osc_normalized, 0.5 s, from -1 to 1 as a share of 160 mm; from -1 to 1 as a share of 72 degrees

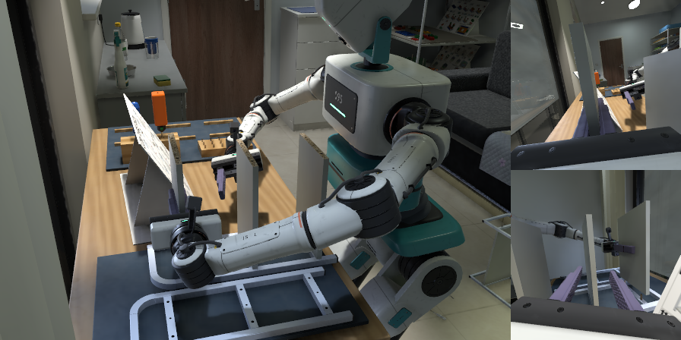R 415 71 145, 17 98 -1, 96 -17 -22, 65. L 558 142 184, 4 -100 -1, -100 -4 0, 12. Base. Camera 588 1061 675, -19 -88 -43, -98 21 0

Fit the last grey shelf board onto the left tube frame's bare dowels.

[0.000, 0.000, 0.000, 0.000, 0.000, 0.000, -0.02, 0.008, -0.030, -0.072, 0.023, 0.000, 0.005, 0.99, 0.000, 0.000, 0.000]
